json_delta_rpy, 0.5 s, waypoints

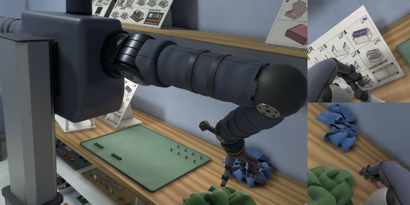R 359 -403 152, 0 0 -100, 98 -19 0, 96, tips 15 -12 123, 21 106 124, 4 106 125, -13 107 122, -28 104 102. L 469 465 232, 2 -2 -100, -100 -2 -2, 29, tips 15 -25 125, 24 -69 125, 6 -69 125, -10 -40 61, -22 -40 56. Base. Camera -450 -694 653, 74 60 -31, 65 -76 8

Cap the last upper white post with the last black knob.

{"right": {"position": {"x": 0.1, "y": -0.1, "z": -0.1}}, "left": {"position": {"x": -0.4, "y": 0.8, "z": 23.2}, "thumb": {"thumb_x": 0.1, "thumb_y": 1.3, "thumb_z": -0.2}, "index": {"index_x": -1.0, "index_y": 0.0, "index_z": 0.0}, "middle": {"middle_x": 0.0, "middle_y": 0.3, "middle_z": 0.1}, "ring": {"ring_x": 0.0, "ring_y": 0.0, "ring_z": 4.0}, "little": {"little_x": 0.0, "little_y": 0.0, "little_z": 2.0}}, "base": {"forward": 0.0, "left": 0.1, "turn_left": 0.0}}
